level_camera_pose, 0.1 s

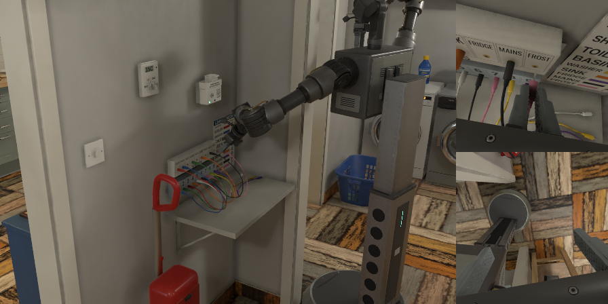R 660 301 2428, 0 100 0, 45 0 89, 110. L -24 750 2143, -54 77 34, 53 0 85, 10. Base. Camera 966, 0 34 94, 100 0 0
R665575857500600500545500589110 L494688786446577534553500585010 B500500500

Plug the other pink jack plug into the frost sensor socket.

L493688786445577532551501586000
